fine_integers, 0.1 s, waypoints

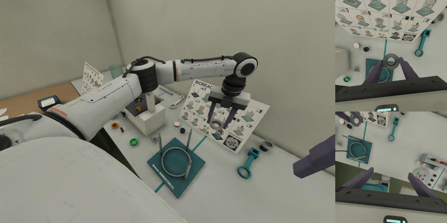R 335 -162 1160, 0 0 -100, 0 -100 0, 128. L 549 70 981, 0 -1 -100, 13 -99 1, 61. Base. Head 36 42. Camera 138 49 1361, 60 44 -67, 59 -81 0
33537,-16184,116038,-31410,-1,6,12800,54893,6969,98058,31294,2008,27,6078,0,0,0,6296,7344

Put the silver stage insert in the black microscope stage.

33576,-16088,116057,-31411,0,1,12800,55944,9774,104488,31339,1815,-34,5094,-7,2,1,6246,7330
